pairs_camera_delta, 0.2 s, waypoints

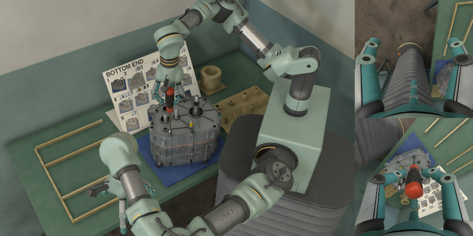R -26 -69 1382, 0 71 71, -77 -45 45, 37, tips 0 -26 146, 24 14 147, -23 13 146. L -143 245 1150, -1 71 71, -85 -37 37, 142, tips 0 82 146, 71 -41 147, -71 -41 147. Base. Camera 1295, 0 -71 -70

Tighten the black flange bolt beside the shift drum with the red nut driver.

R: position x=+0 y=+0 z=+0 rotation rx=+0.2 ry=-28.9 rz=-28.7 grip=-1 thumb thumb_x=+0 thumb_y=+1 thumb_z=+0 index index_x=-2 index_y=-1 index_z=-1 middle middle_x=+1 middle_y=-1 middle_z=+0 | L: position x=+0 y=+0 z=+0 thumb thumb_x=+0 thumb_y=+0 thumb_z=+0 index index_x=+0 index_y=+0 index_z=+0 middle middle_x=+0 middle_y=+0 middle_z=+0 | base forward=+0 left=+0 turn_left=+0.0
